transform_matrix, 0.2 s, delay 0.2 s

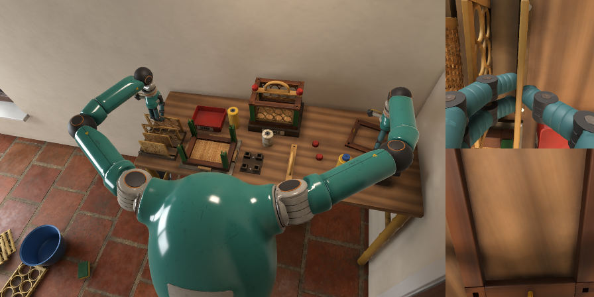R 511 -604 38, -1 0 -100, 91 -41 0, 126, tips 0 -101 126, 12 102 129, -12 102 129. L 540 331 120, 0 0 -100, 99 -14 0, 0, tips 0 8 145, 12 -8 146, -12 -9 146. Base. Camera -303 -187 1106, 56 18 -81, 13 -98 -13
right matrix: 0.407 0.914 -0.006 0.511 0.914 -0.407 -0.003 -0.604 -0.006 -0.004 -1.000 0.038; gripper: 0.126; thumb: 0.000 -0.101 0.126; index: 0.012 0.102 0.129; middle: -0.012 0.102 0.129
left matrix: 0.141 0.990 0.001 0.540 0.990 -0.141 0.003 0.331 0.003 0.000 -1.000 0.120; gripper: 0.000; thumb: 0.000 0.008 0.145; index: 0.012 -0.008 0.146; middle: -0.012 -0.009 0.146
base: 0.000 0.000 0.000

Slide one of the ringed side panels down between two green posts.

right index: 0.012 0.101 0.128; middle: -0.012 0.101 0.128
left matrix: 0.141 0.990 0.002 0.547 0.990 -0.141 0.003 0.297 0.003 0.002 -1.000 0.198; thumb: 0.000 -0.011 0.134; index: 0.012 0.007 0.138; middle: -0.012 0.007 0.139
